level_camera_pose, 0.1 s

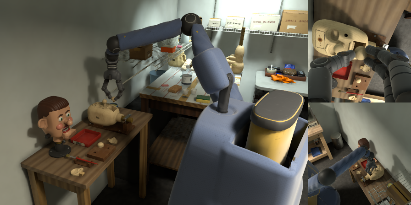R -236 602 1436, 0 100 -1, 99 0 -17, 21, tips 0 -22 176, 15 22 178, -15 21 178. Base. Camera 813, 1 41 91, 100 -3 0
R441650609500600499599500483021t500500500i500500500m500500500 B500500500

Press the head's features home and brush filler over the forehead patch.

R435650616500600500600500499006t500505498i500495499m500496499
